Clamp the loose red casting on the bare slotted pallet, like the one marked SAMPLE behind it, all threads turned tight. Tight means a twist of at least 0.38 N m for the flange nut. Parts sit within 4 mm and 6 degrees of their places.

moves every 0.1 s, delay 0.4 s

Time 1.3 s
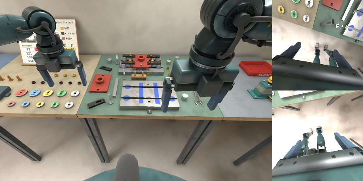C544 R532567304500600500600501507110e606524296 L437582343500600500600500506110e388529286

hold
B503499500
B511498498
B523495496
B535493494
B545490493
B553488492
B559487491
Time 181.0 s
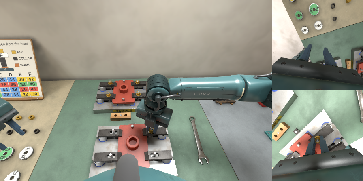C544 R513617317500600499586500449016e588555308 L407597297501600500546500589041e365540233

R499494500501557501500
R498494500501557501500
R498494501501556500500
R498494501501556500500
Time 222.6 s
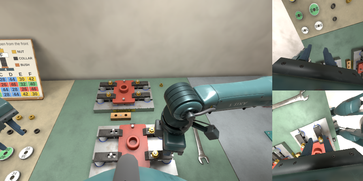C544 R525604296500600500491500400033e598551303 L407597297501600500546500589041e365540234

R509500502500499499500
hold
hold
hold
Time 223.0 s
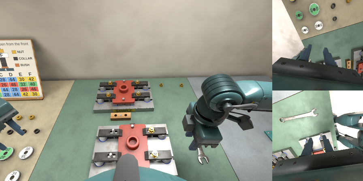C544 R543603299499600499498499400033e616547287 L407597297501600500546500589041e365540234

B500499505
B499497515
B498494527
B497492539
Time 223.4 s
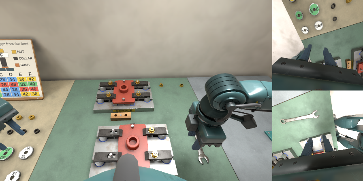C544 R544603299500600499499499400033e618546285 L407597297501600500546500589041e365540234

B496489551
B496487560
B495486568
B495485574
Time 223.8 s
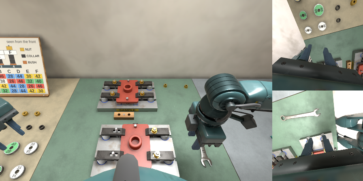C544 R544603299500600499499499400033e619546284 L408597297501600500546500589041e364540236

B495484578
B495483578
B495483578
B495484575
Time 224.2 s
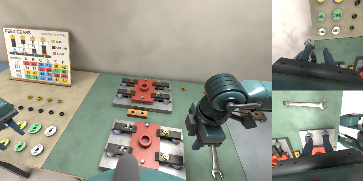C544 R544603299500600499499499400033e619546282 L407597297501600500546500589041e364540238

B495485572
B496487564
B496489556
B497491546
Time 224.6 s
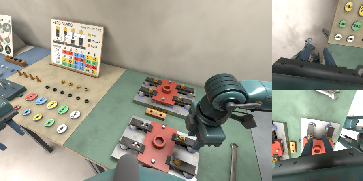C544 R544603299500600499499499400033e619546282 L407597297501600500546500589041e364540238

B497493535
B498495522
B499498509
hold
